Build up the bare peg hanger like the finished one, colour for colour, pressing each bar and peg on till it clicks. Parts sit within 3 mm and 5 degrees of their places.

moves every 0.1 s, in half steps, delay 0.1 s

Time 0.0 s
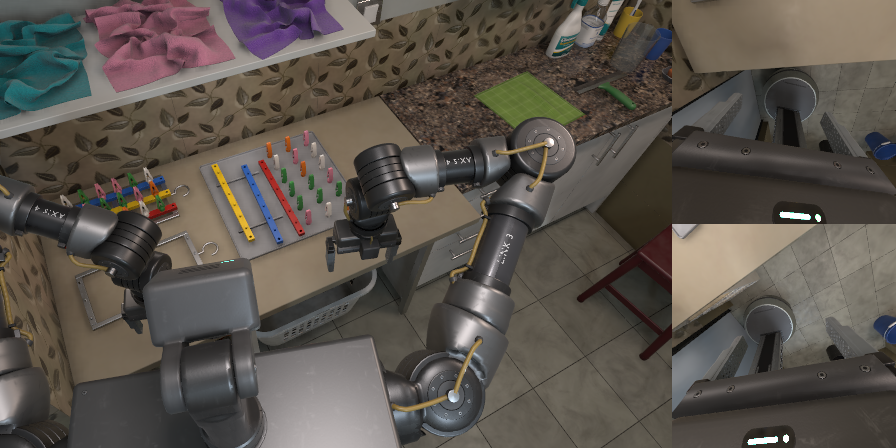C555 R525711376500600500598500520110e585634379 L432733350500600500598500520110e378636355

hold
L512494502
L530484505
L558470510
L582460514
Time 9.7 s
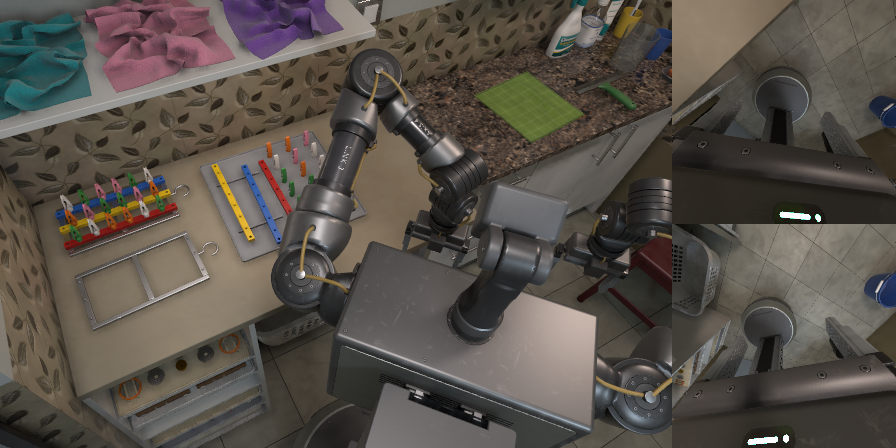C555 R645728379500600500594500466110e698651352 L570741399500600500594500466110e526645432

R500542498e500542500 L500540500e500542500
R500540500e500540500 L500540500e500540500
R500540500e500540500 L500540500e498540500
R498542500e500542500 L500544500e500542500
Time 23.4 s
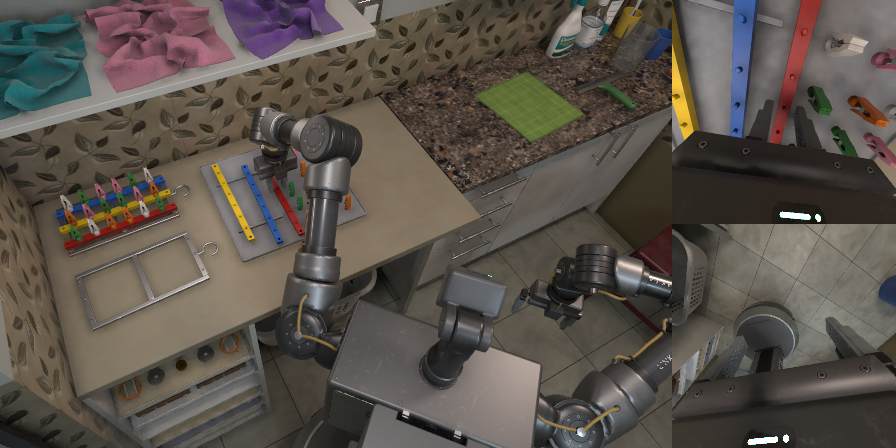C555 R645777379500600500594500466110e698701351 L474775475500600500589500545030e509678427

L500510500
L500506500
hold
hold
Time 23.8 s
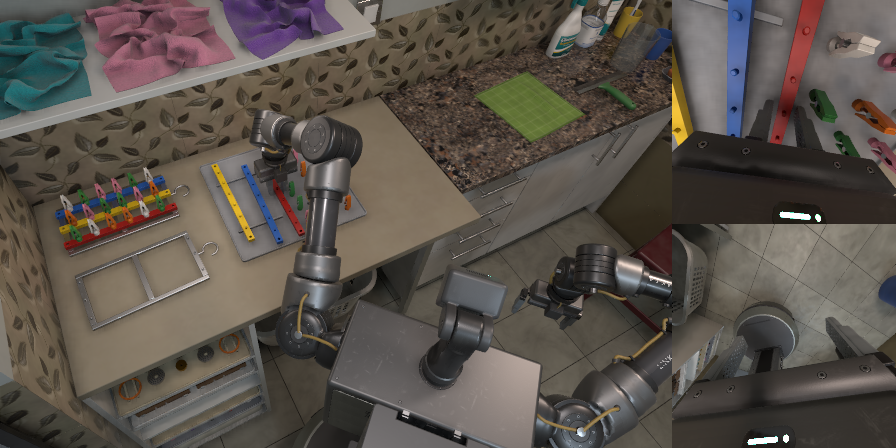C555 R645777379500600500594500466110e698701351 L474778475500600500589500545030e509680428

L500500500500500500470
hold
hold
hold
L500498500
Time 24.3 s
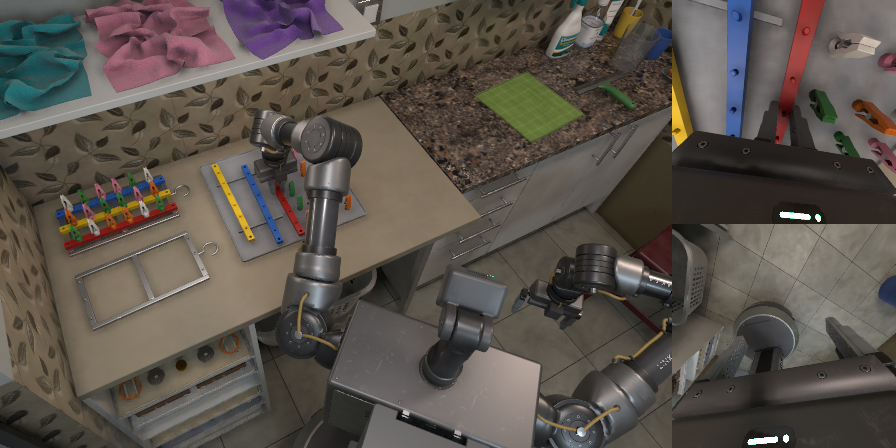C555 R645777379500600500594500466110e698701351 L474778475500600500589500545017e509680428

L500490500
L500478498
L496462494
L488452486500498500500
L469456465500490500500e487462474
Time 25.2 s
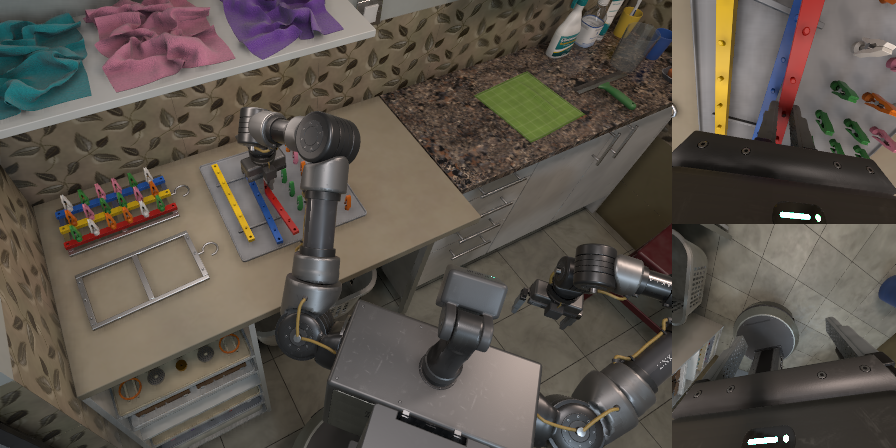C555 R645777379500600500594500466110e698701351 L466766466500600501583500556017e507671421

L438472428500460500500e471464469
L438472428500460500500e469464469
L436472428500460500500e469468471
L436476428498460500500e467474473
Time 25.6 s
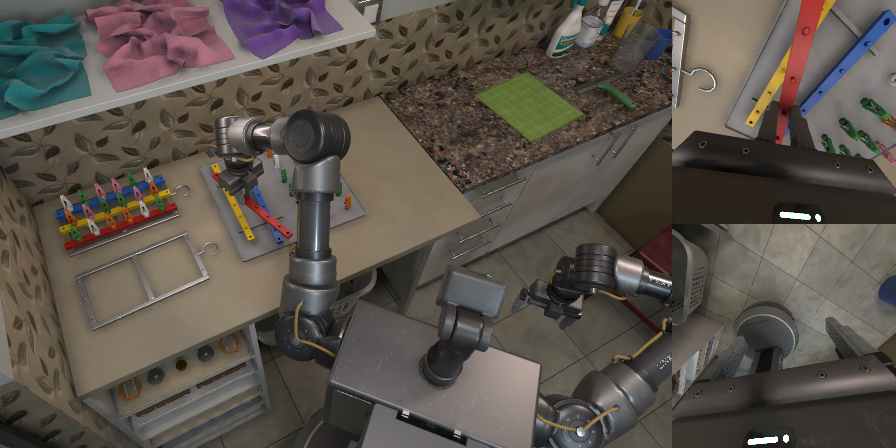C555 R645777379500600500594500466110e698701351 L453761451500600501564499576017e501664416

L438482430498460500500e467478475
L438490430498460500500e463482477
L436496430500460502500e460486481
L438502430500460502500
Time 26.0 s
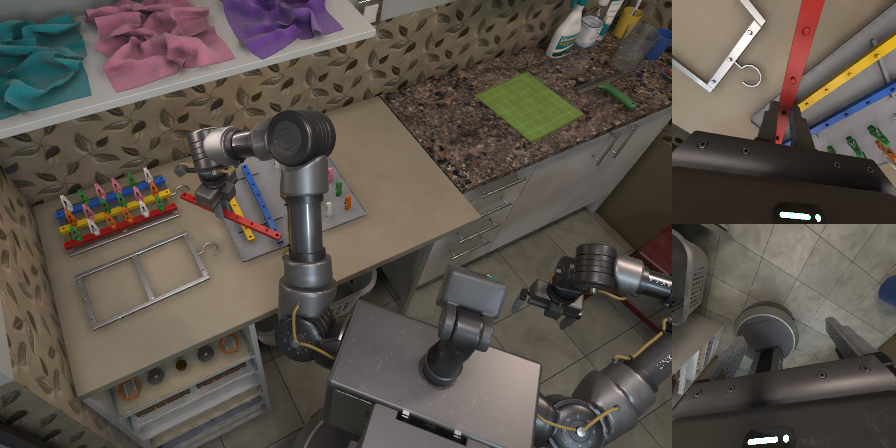C555 R645777379500600500594500466110e698701351 L440757437500600500540500592017e494659410

L436504430500460500500
L436512430498460500500
L436518430500460500500
L438524430500460500500e438502484
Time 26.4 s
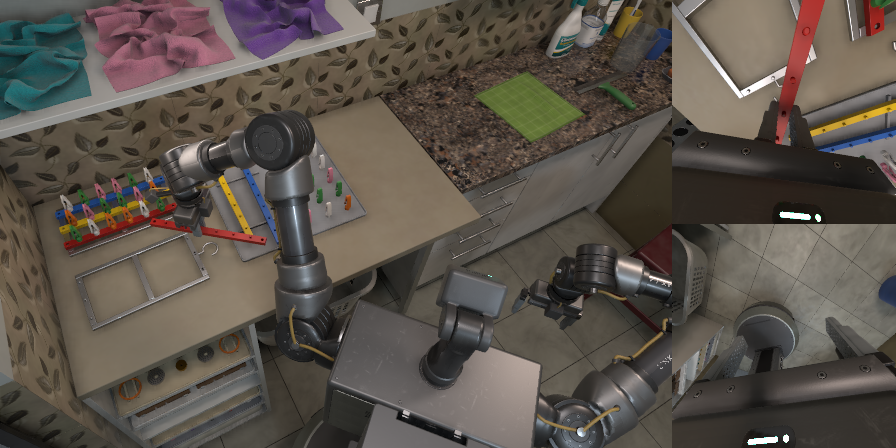C555 R645777379500600500594500466110e698701351 L428758423500600500513500599017e484658407

L438524428500460500500e434504480
L438522428500460500500e434506480
L436522430500460502500e434510480
L438522432498462502500e433512476
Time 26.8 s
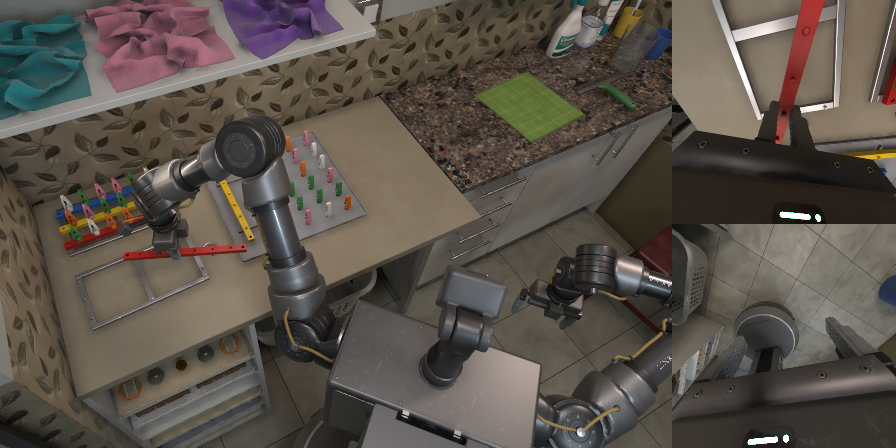C555 R645777379500600500594500466110e698701351 L415763408500600500485500599017e471659403

L438524430498460500500
L438524430500460500500e434524482
L440524432500464500500e438532490
L455528451500478502500
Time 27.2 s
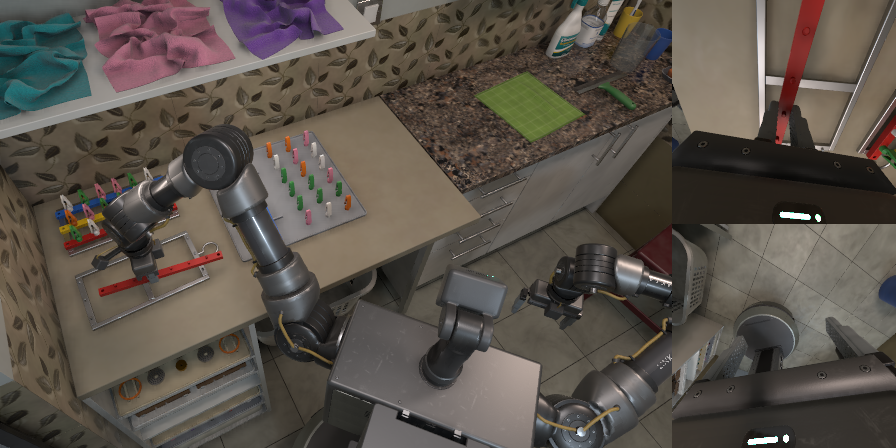C555 R645777379500600500594500466110e698701351 L404767396500600500461500592017e457662398

L473530469500490500500
L488520486
hold
hold
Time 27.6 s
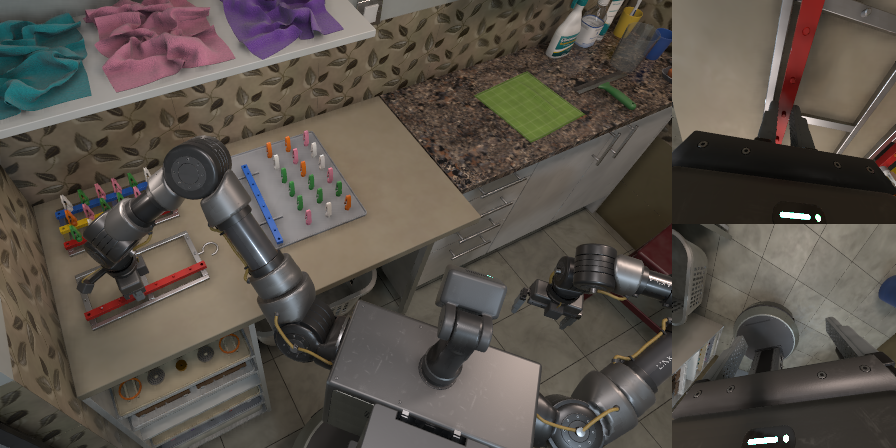C555 R644777379500600500594500466110e698701351 L396773386501600500449500586017e449667397

hold
hold
L498500502
L498502502500502500500
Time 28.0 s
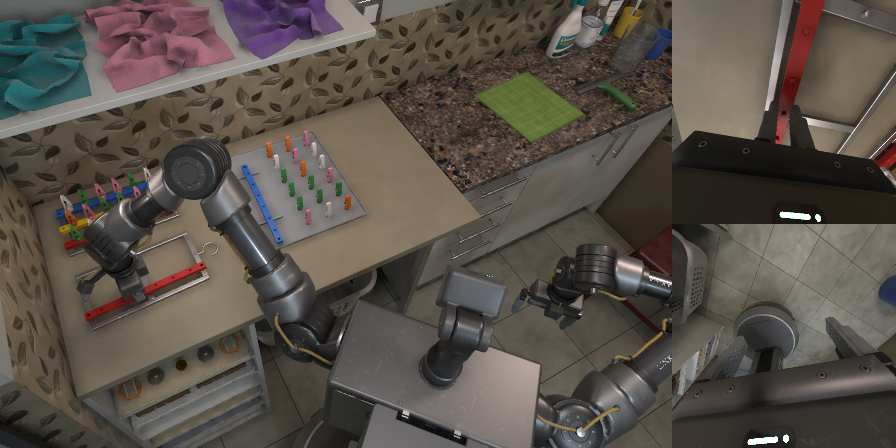C555 R645777379500600500594500466110e698701351 L396773386500600500449500586017e449667397

L498504502
L500506500
L500510500
L502512500
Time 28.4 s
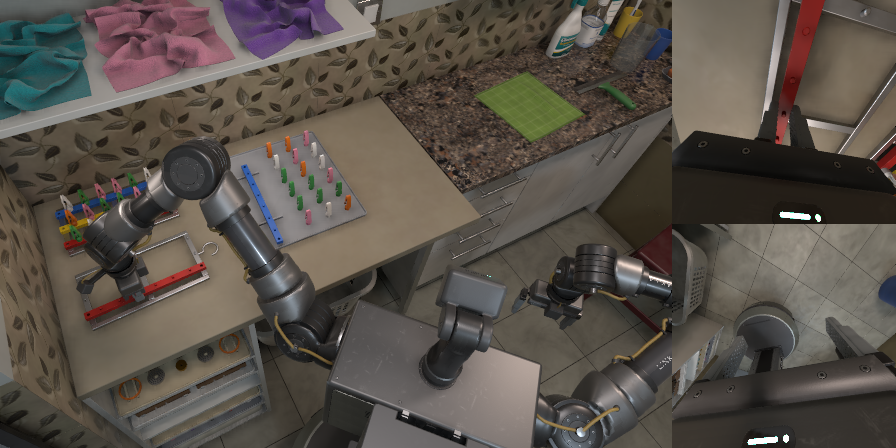C555 R645777379500600500594500466110e698701351 L396774387500600500450500586017e448667397

L500514500
L500516500
L500520500
L500528500
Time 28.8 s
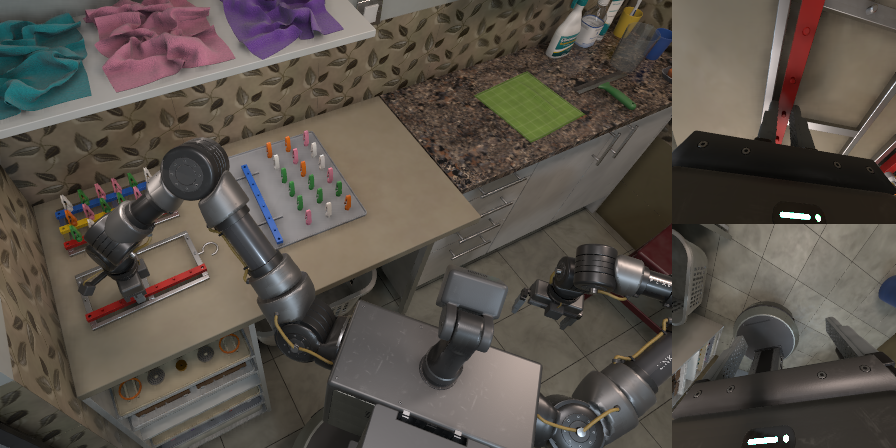C555 R645777379500600500594500466110e698701351 L396776387500600500450500586017e447669398

L500530500
L500526500
L500512500
L500498500
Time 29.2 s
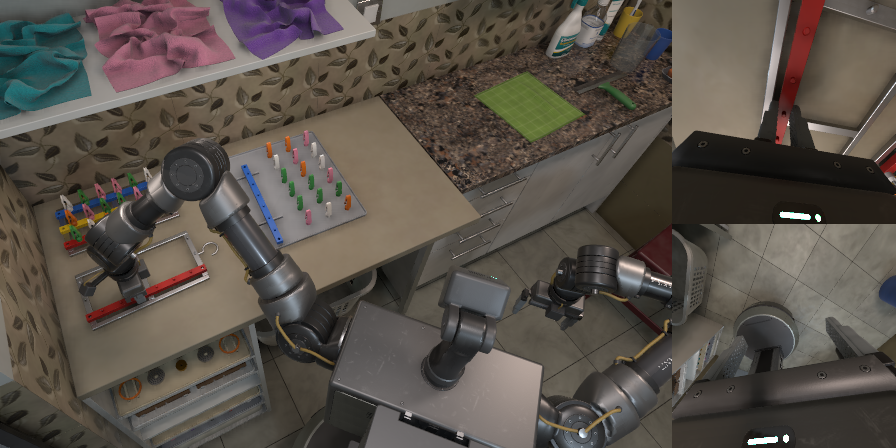C555 R645778379500600500594500466110e698701351 L396776387499600500450499586017e447669398

L500494500
hold
hold
hold
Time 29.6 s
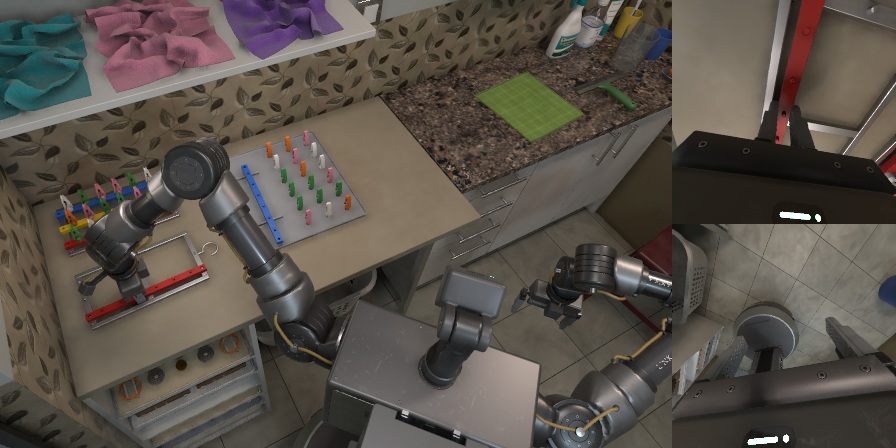C555 R644777379500600500594500466110e698701351 L396776387500600500450500586017e448669399

hold
L500500500
L500502500502500500513
hold
hold
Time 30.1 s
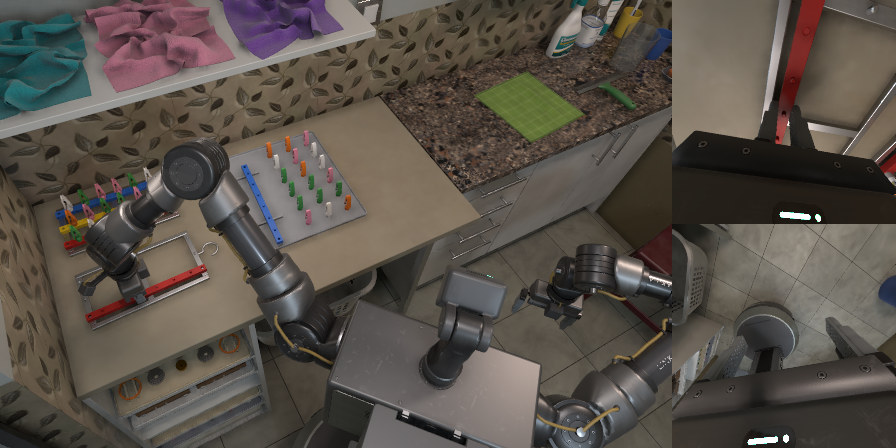C555 R645777379500600500594500466110e698701351 L396776387500600500450500586017e447669399

hold
hold
hold
L502496500
L502476502
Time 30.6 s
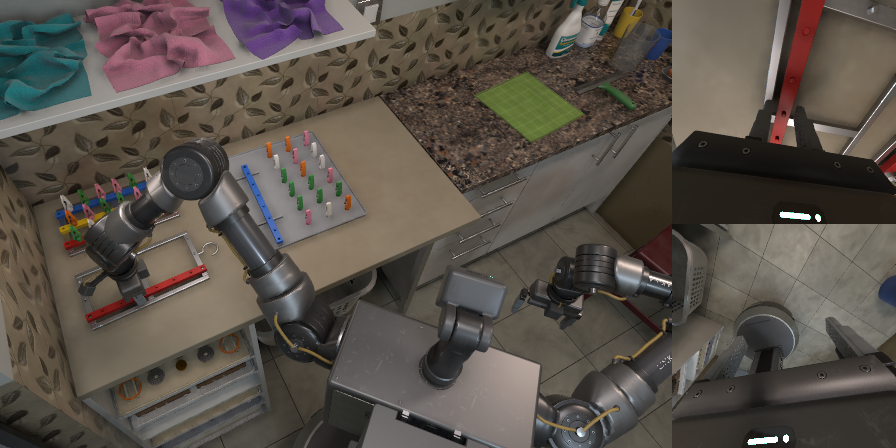C555 R645777379500600500594500466110e698701351 L396776387500600500450500586030e447669398

L504456506
L513456520500504500500e534472499
L527472539498508500500e538480511
L535490553498520500500
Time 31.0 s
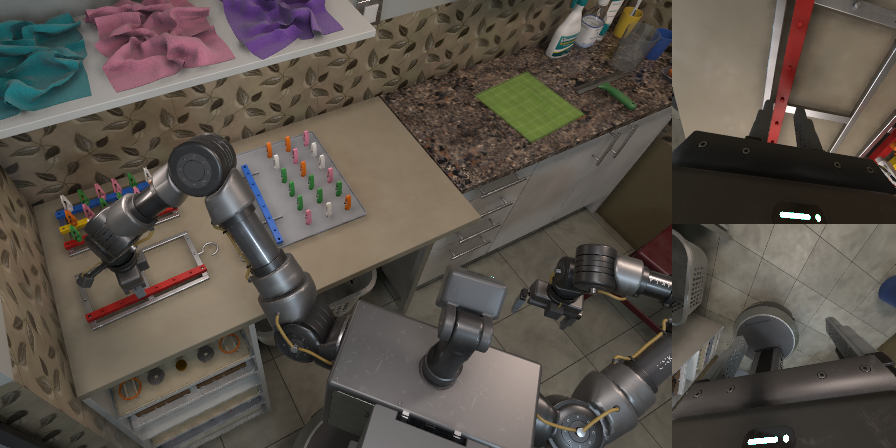C555 R645777379500600500594500466110e698701351 L398769389500600500451500587030e451665398

L536498559500532500500
L536500559500538500500
L539500557500540500500
L538500559500542500500
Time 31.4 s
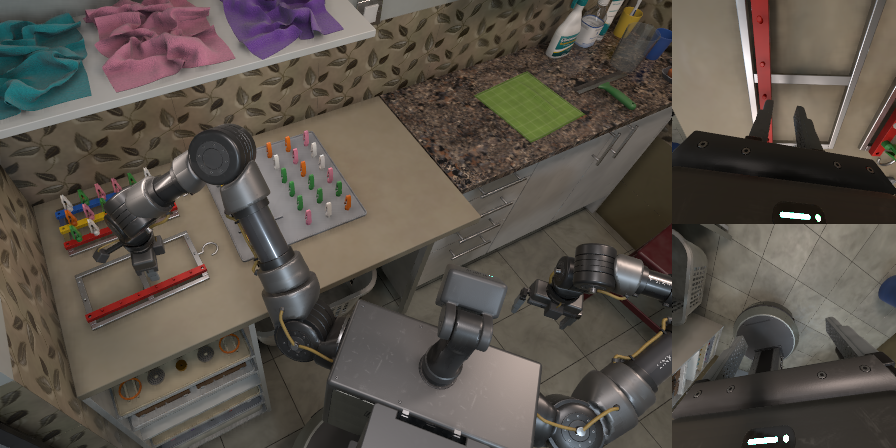C555 R644777379500600500594500466110e698701351 L404769400500600500468500595030e459664404

L538500559502540500500
L536500559502540500500e536500519
L538498559500540498500
L539498557500540498500
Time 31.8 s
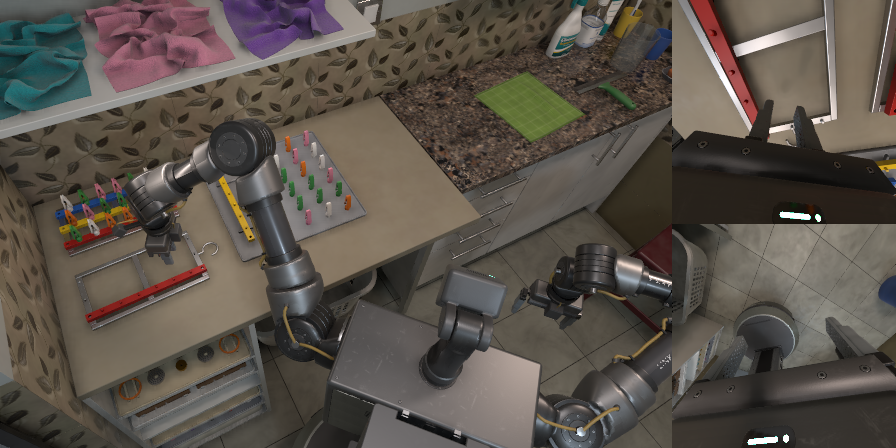C555 R645777379500600500594500466110e698701351 L412769413500600500499500600030e468665410

L538500559500540500500
L536500559500540500500
L536500559500538500500
L539500557500540500500e532506515
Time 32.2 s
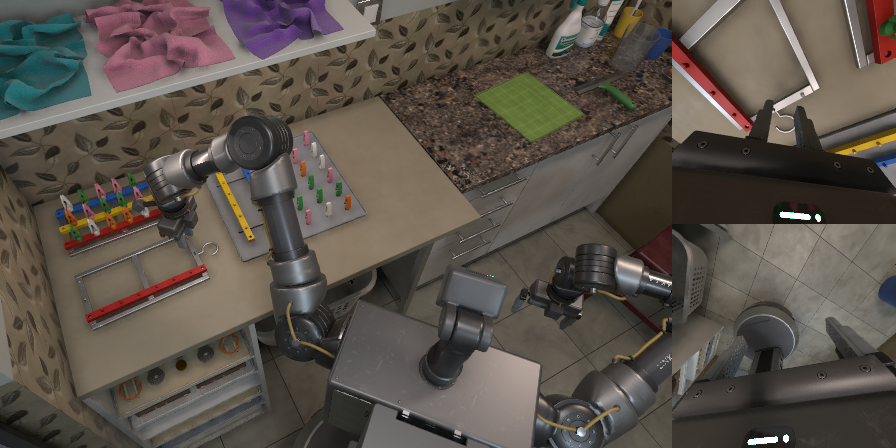C555 R645777379500600500594500466110e698701351 L420769425500600499527501596030e475667415

L539500557502540500500
L536498559502540500500
L536498559500540500500
L538500559500540500500
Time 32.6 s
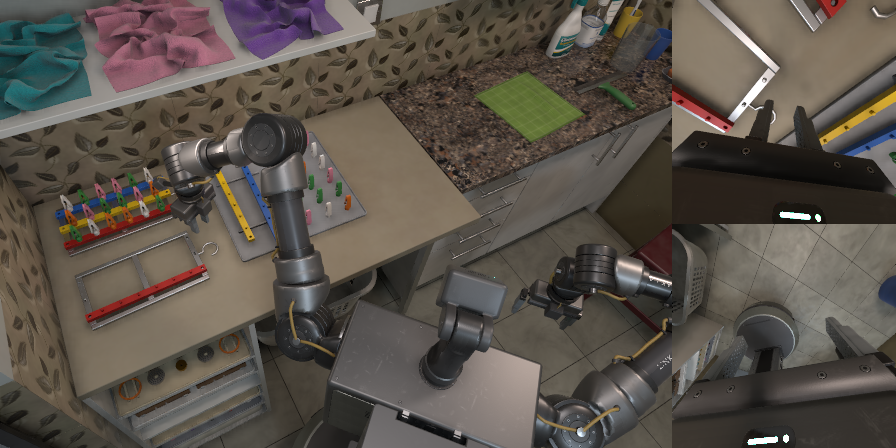C555 R645777379500600500594500466110e698701351 L427768437500600500553500585030e481669418

L538500559500538500500
L538500559500540498500
L538500559500540498500e518510510
L537500557502540500500
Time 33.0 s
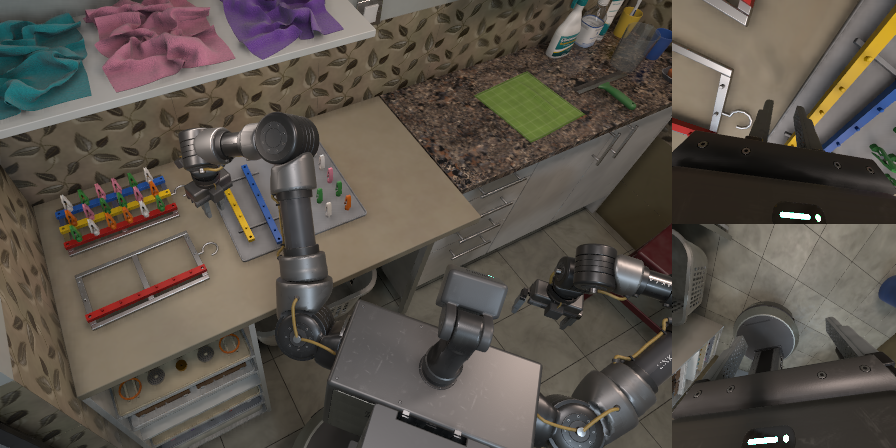C555 R645777379500600500594500466110e698701351 L435768449500600499574500567030e487672422

L537500557502538500500
L533506551500528500500
L527510543500516500500
L515508526
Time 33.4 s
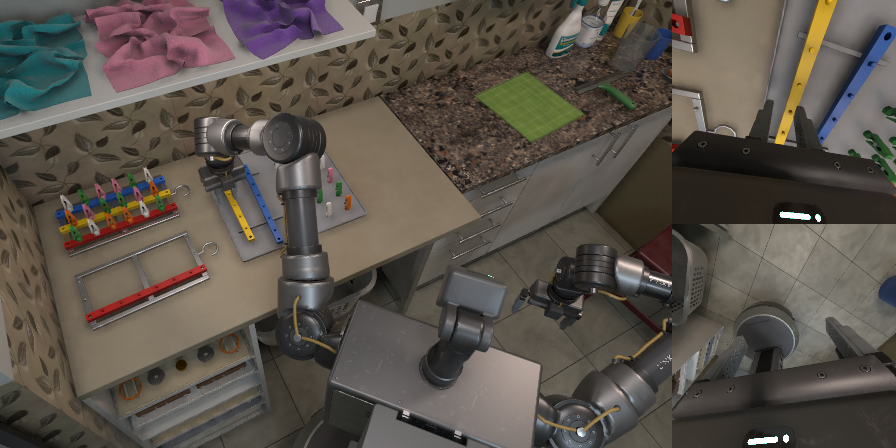C555 R645777379500600500594500466110e698701351 L441769459500600500587500549030e490675425

hold
hold
L500500498
hold
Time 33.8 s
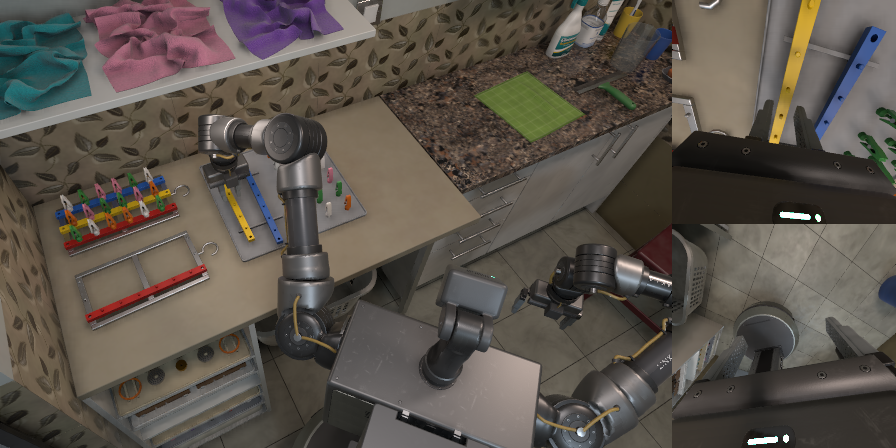C555 R645777379500600500594500466110e698701351 L443770462500600500588500547030e491676426

L500508500
L500524502
L498530502
L498524502
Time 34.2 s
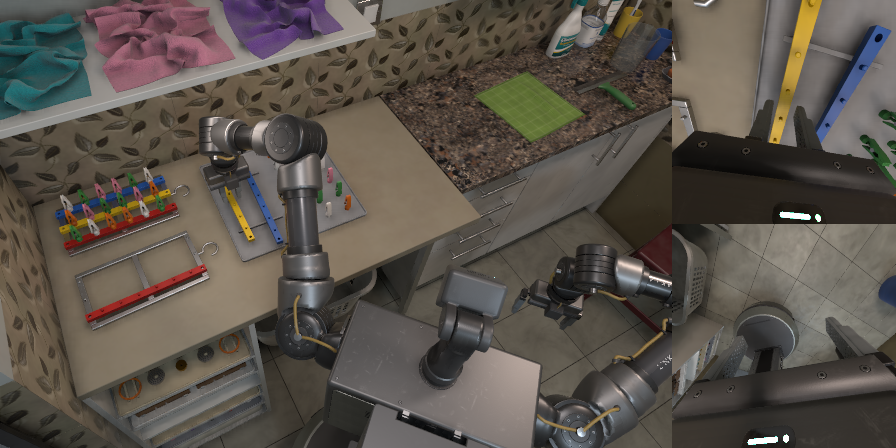C555 R645777379500600500594500466110e698701351 L443773463500600500588500547030e491677426

L500514500
L500508500
hold
L500502500
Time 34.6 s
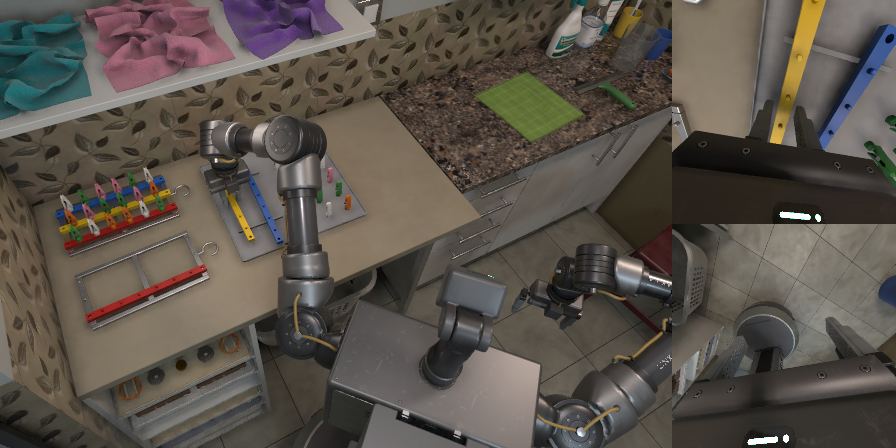C555 R645777379500600500594500466110e698701351 L443776463500600500588500547030e491680428

hold
L500500500500502500470
hold
hold
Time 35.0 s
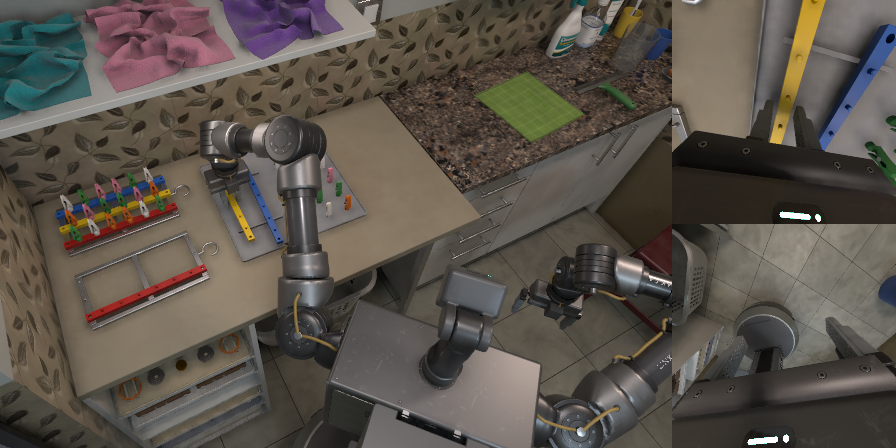C555 R645777379500600500594500466110e698701351 L443776463500600500589500547029e491680428

hold
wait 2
L500494498
L500486498
L496470494e494476484
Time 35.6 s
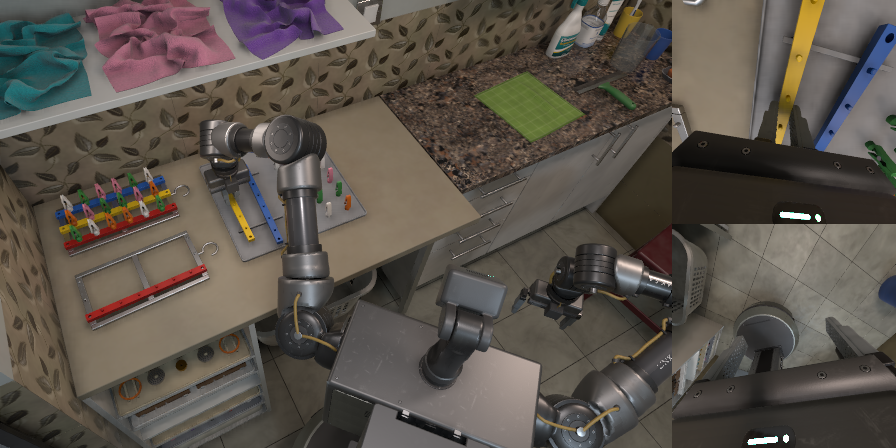C555 R645777379500600500594500466110e698701351 L443775463500600500589500546017e491680428

L486456484
L475450469500492500500
L467452459500480500500
L463458455500470500500
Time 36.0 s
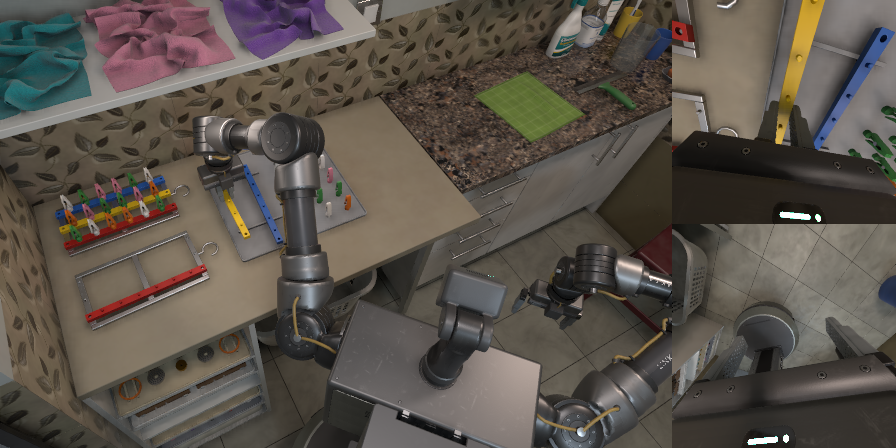C555 R645777379500600500594500466110e698701351 L440767459500600500587500549017e490674424

L461460453500464500500
L461464453498462500500
L463466453498462500500
L463476453500462500500e477474471
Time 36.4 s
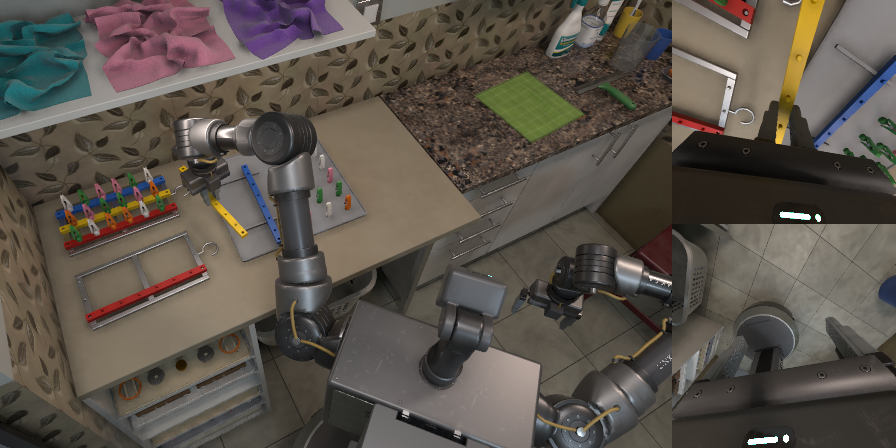C555 R645777379500600500594500466110e698701351 L432759449500600500572500569017e486668418

L463488453500460500500e475478473
L461496453500460500500
L461500455500462500500
L461500455500462500500
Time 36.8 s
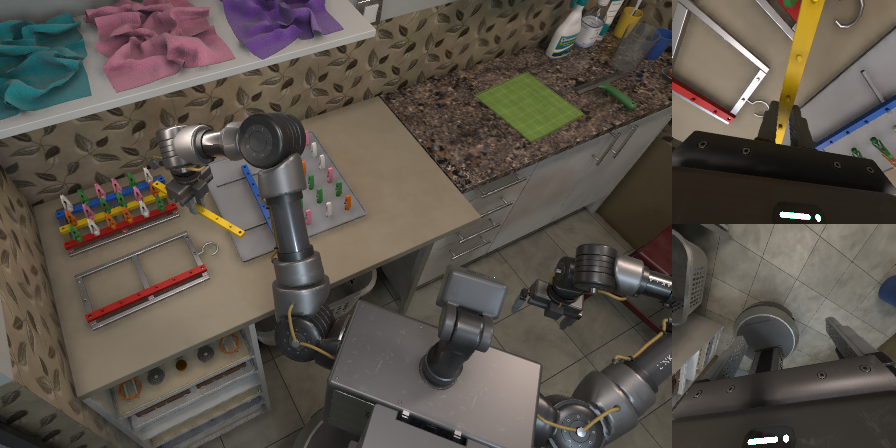C555 R645777379500600500594500466110e698701351 L425757440500600500551500586017e481664413

L463500455500460500500
L463500453500460500500
L461500453498462502500
L461504453498462500500
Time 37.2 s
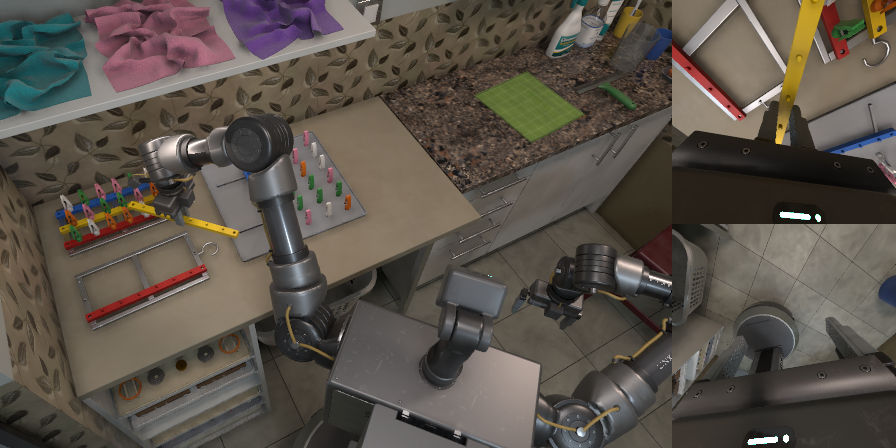C555 R645777379500600500594500466110e698701351 L417757431500600501525499597017e475662410

L463508455500462500500e467494479
L463514455500462500500e465496479
L463520453500462502500
L461524453500460502500
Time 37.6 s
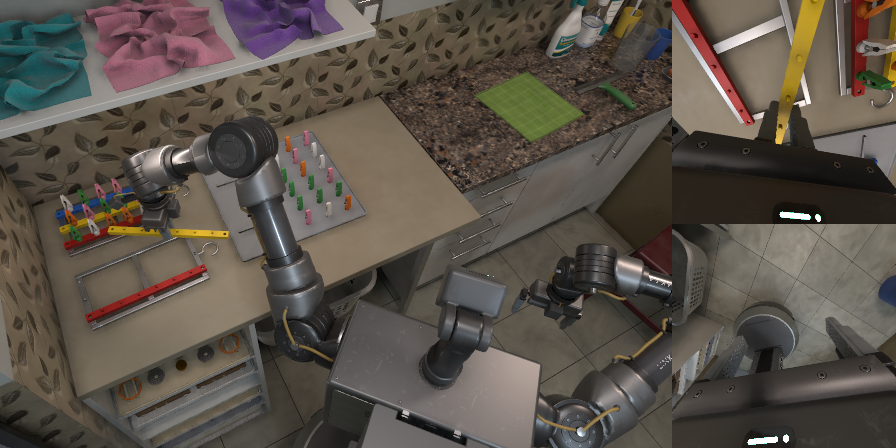C555 R645777379500600500594500466110e698701351 L410759422500600500502500600017e469661406

L461526455500460500500
L461526455500460500500
L461526453500462500500
L463526453500462500500
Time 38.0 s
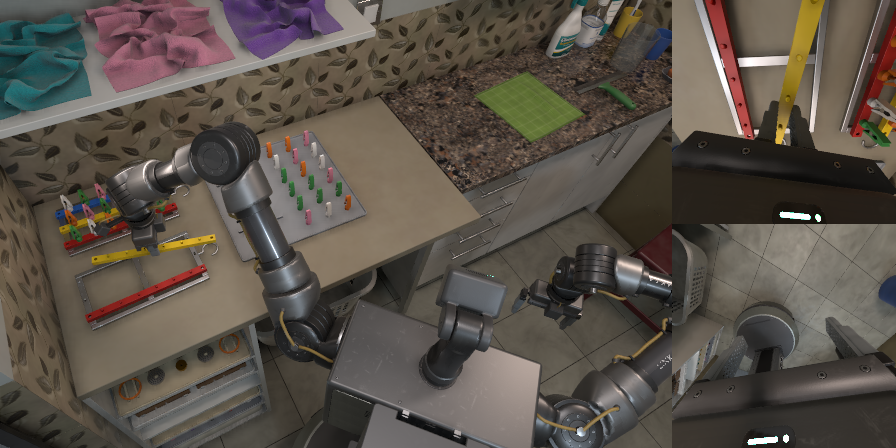C555 R645777379500600500594500466110e698701351 L403764413500600500474500597017e461663403

L463526453500462500500
L467530459500470500500e460512481
L475534469e464516489
L484530482e476516497
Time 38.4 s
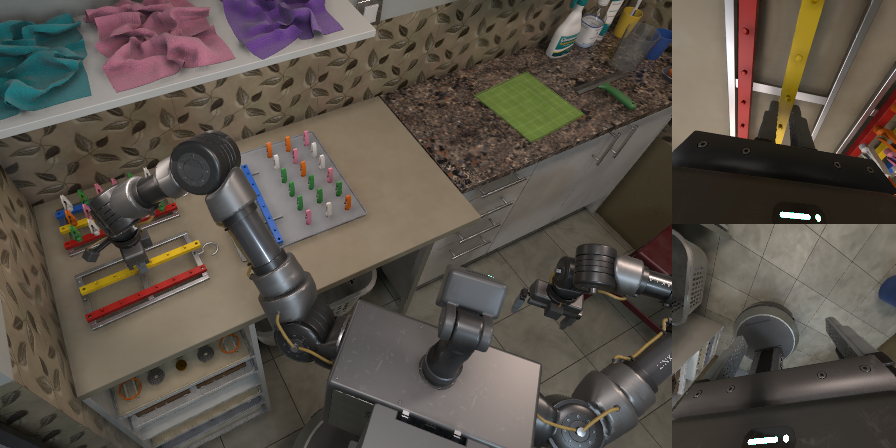C555 R645777379500600500594500466110e698701351 L395771403500600500450500586017e452666400

hold
hold
hold
hold
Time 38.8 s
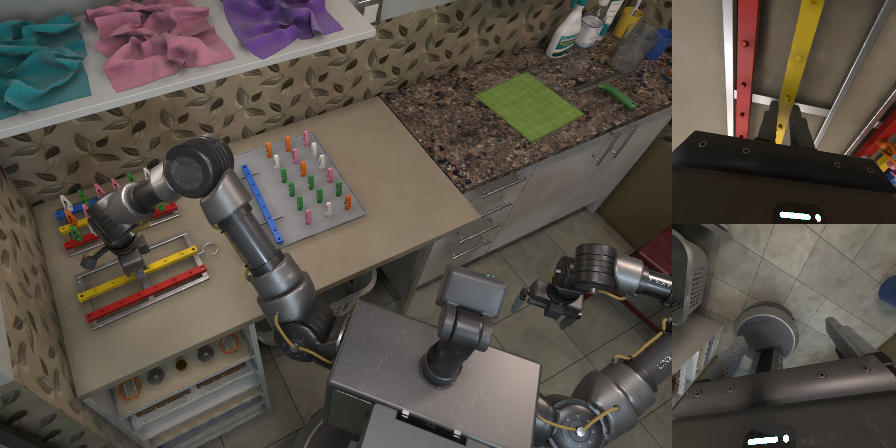C555 R645777379500600500594500466110e698701351 L393773401500600500450500586017e449668399

L500504500
L500508500500498500500
L500510500
L500512498
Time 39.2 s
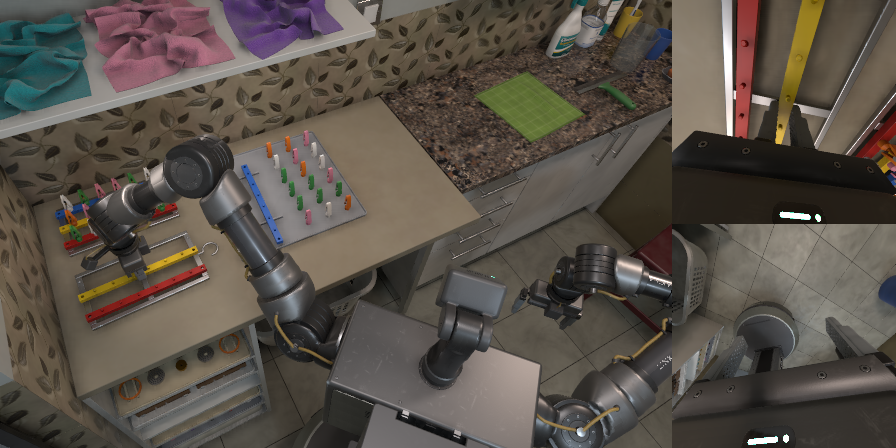C555 R644777379500600500594500466110e698701351 L393774401500600500449500586017e449668399

L500514498
L500518500
L500520500
L500528500
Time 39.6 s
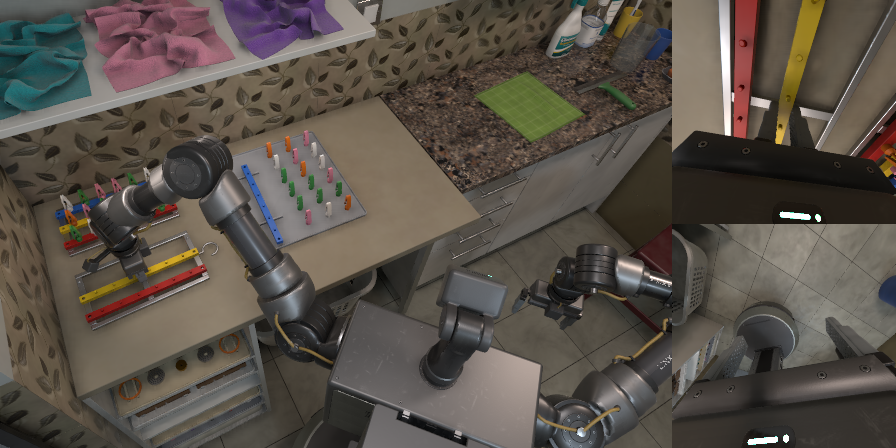C555 R645777379500600500594500466110e698701351 L394776401500600500449500586017e448670400

L500530500
L500526500
L500512500
L500498500
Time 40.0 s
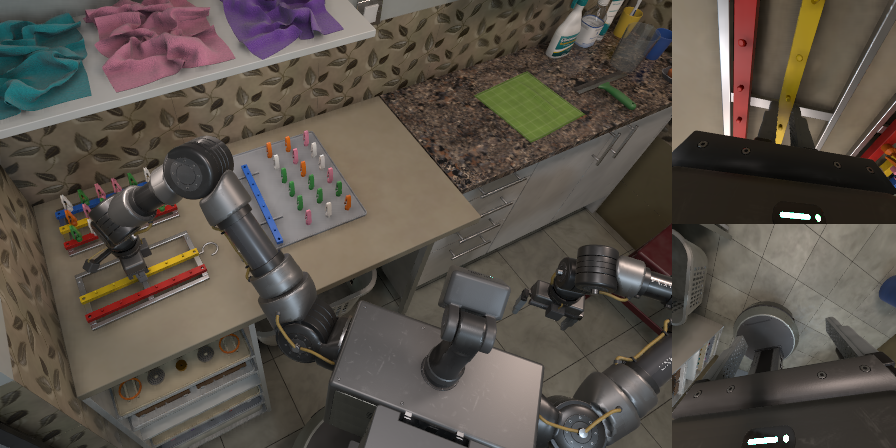C555 R645778379500600500594500466110e698701351 L394776401499600501449499586017e447670400

L500496500
L500494500
hold
hold
hold
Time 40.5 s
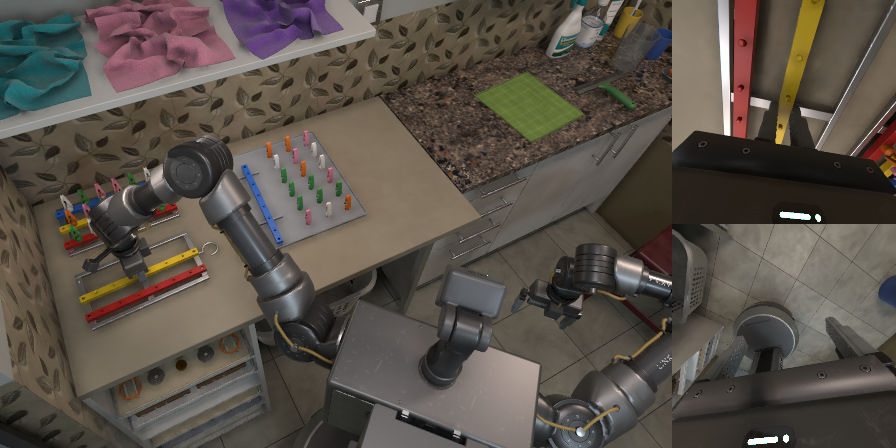C555 R644777379500600500594500466110e698701351 L393776401500600500449500586017e448670400

L500498500
L502500498500500500513
L502500498
hold
L500500500
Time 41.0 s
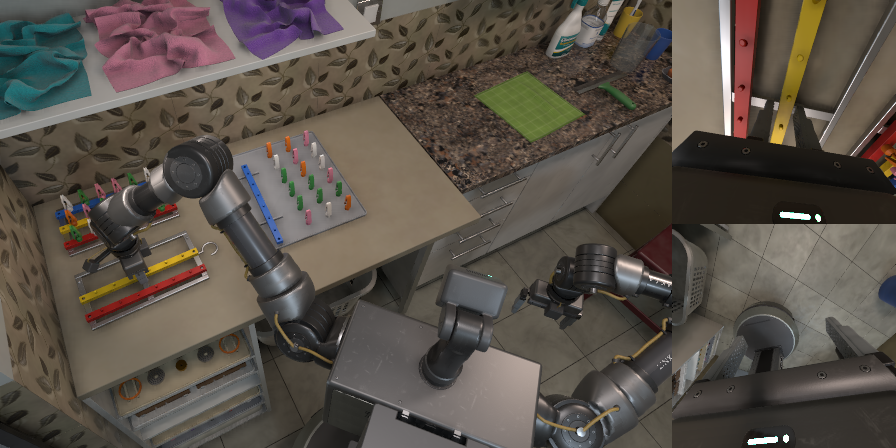C555 R645777379500600500594500466110e698701351 L394776401500600500449500586030e448670400

L500498500
L500476500
L504456504e520472487
L520454515500502500500e530470491
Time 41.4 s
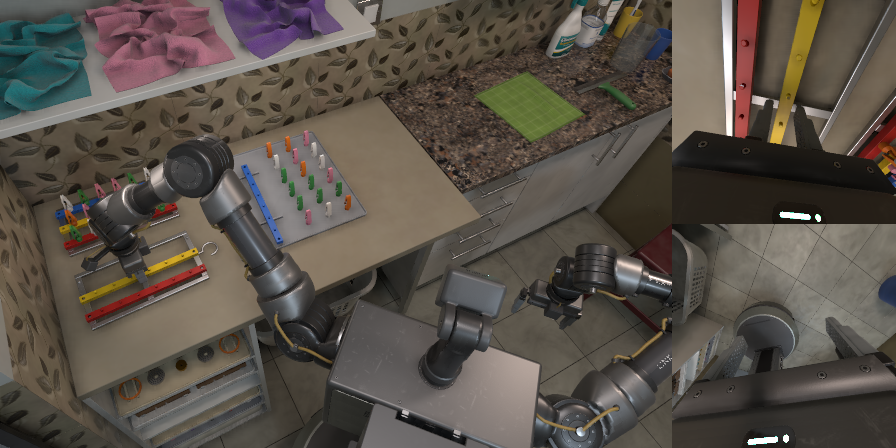C555 R644777379500600500594500466110e698701351 L393774401500600500449500586030e449669400

L533470525500506500500
L545488537500518500500
L549498543500530500500
L551500545500536500500
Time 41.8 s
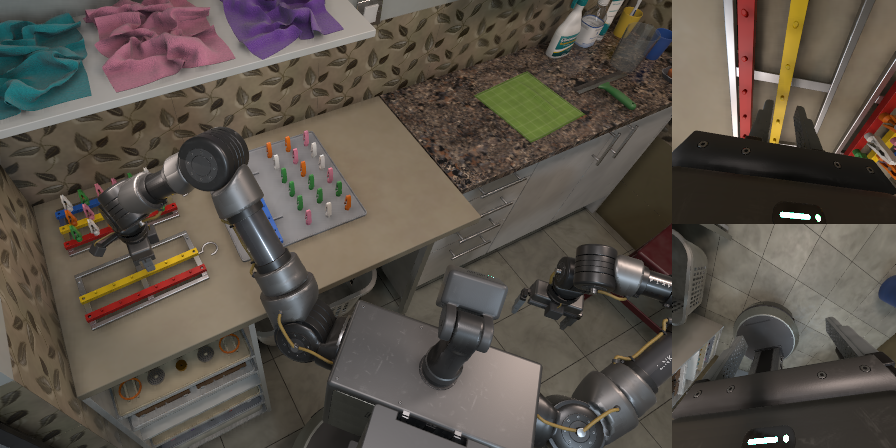C555 R645777379500600500594500466110e698701351 L400768407500600500456500590030e456664401

L551498543500538500500
L553498543500540500500e545496523
L553500543500540500500
L551500543500538500500
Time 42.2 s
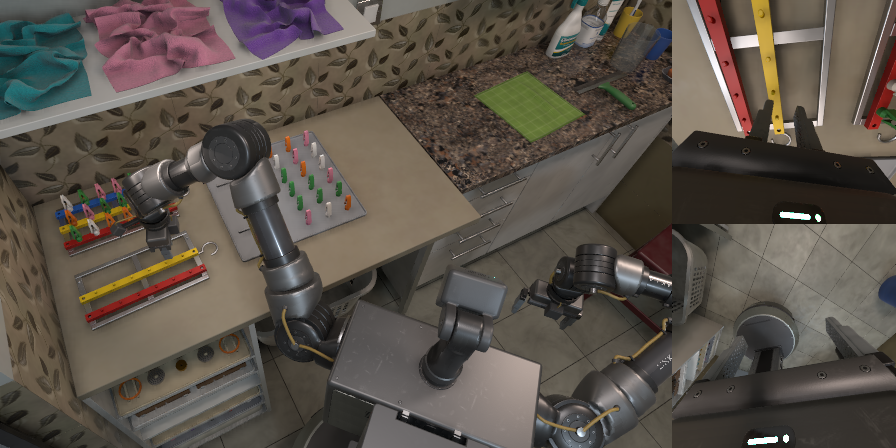C555 R645777379500600500594500466110e698701351 L409768415500600500479500598030e465664407

L553502543500538498500
L553500543500538498500
L551500543500538500500
L551500543500538500500
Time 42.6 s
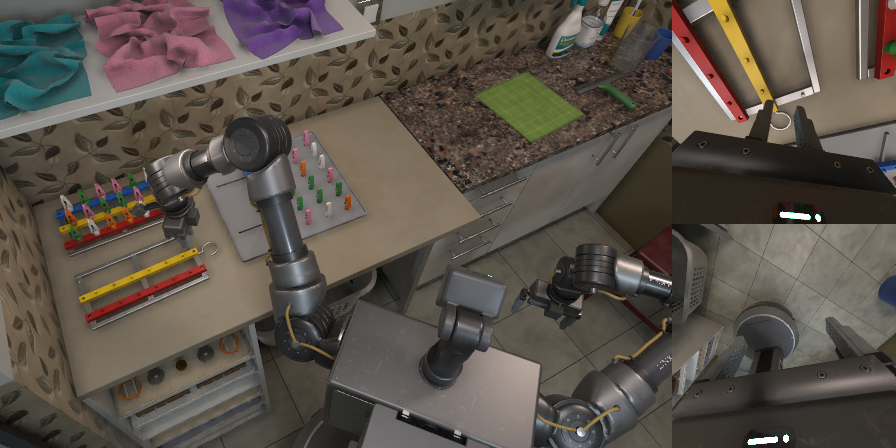C555 R645777379500600500594500466110e698701351 L421768425500600500509500600030e474665412

L553500545500538500500e542502513
L551500543500538500500
L551498543500538500500
L551500543500538500500
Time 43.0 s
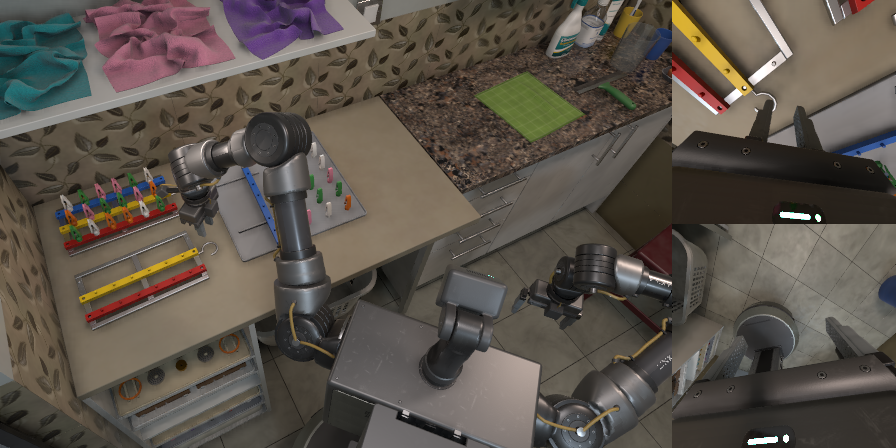C555 R645777379500600500594500466110e698701351 L431768434500600500535501594030e484665415

L553500545500538500500
L553500545502538498500
L551500541500538498500
L551500541500538500500e534504507
